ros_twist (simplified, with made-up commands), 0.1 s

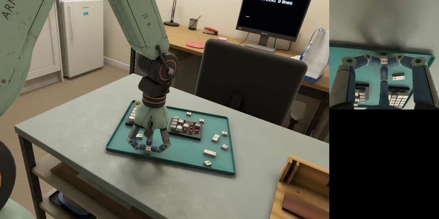R -71 -424 19, 0 0 -100, 100 -9 0, 16, tips 0 -18 132, 14 9 132, -12 7 131. Base. Camera -318 62 468, 35 -79 -50, -88 -46 12

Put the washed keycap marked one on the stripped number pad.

twist: {linear: {x: -0.063, y: -0.143, z: 0.064}, angular: {x: 0.00, y: 0.00, z: -0.16}}
gripper: {position: 0.013}
thumb: {thumb_x: 0.000, thumb_y: 0.000, thumb_z: 0.000}
index: {index_x: 0.000, index_y: 0.000, index_z: 0.000}
middle: {middle_x: 0.000, middle_y: 0.000, middle_z: 0.000}
cmd_vel: {linear: {x: 0.000, y: 0.000}, angular: {z: 0.00}}
